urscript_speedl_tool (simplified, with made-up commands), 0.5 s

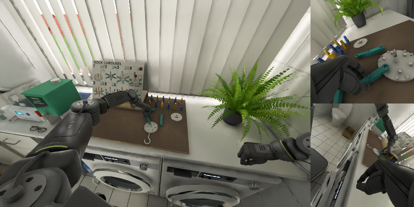R 359 448 180, 0 100 0, -91 0 40, 0, tips 12 35 104, 15 44 106, 6 37 57, -8 35 50, -18 33 46. L -58 543 536, 8 97 -24, -96 1 -29, 9, tips 13 -27 104, 20 -48 105, 5 -48 105, -9 -36 47, -18 -35 43. Base. Head 24 38. Camera 573, 0 62 78, 100 0 0

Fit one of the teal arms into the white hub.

right: speedl(in_tool([0.000, 0.000, 0.000, 0.00, 0.00, 0.00]), a=5)
right: rq_move(255)
right: set_thumb([0.000, 0.000, 0.000])
right: set_index([0.000, 0.000, 0.000])
right: set_middle([0.000, 0.000, 0.000])
right: set_ring([0.000, 0.000, 0.000])
right: set_little([0.000, 0.000, 0.000])
left: speedl(in_tool([0.001, 0.002, 0.000, 0.00, 0.00, 0.00]), a=5)
left: rq_move(219)
left: set_thumb([-0.001, 0.045, 0.016])
left: set_index([0.004, -0.023, 0.007])
left: set_middle([0.001, -0.025, 0.012])
left: set_ring([0.000, 0.000, 0.000])
left: set_little([0.000, 0.000, 0.000])
set_base([0.000, 0.000, 0.000])
set_head([0.00, 0.00])
